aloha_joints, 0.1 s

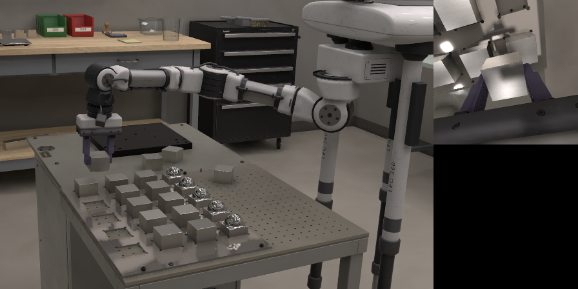R joints 47 98 -87 62 -87 95 -73, 872 -177 93, 4 -4 -100, 100 -1 4, 51. Torso joints 542. Base. Camera 1306 1357 619, -44 -85 -29, -89 45 4
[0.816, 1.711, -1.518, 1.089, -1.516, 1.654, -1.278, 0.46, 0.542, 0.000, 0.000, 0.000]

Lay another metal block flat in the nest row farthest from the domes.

[0.715, 1.706, -1.536, 1.071, -1.534, 1.633, -1.206, 0.38, 0.542, 0.000, 0.000, 0.000]
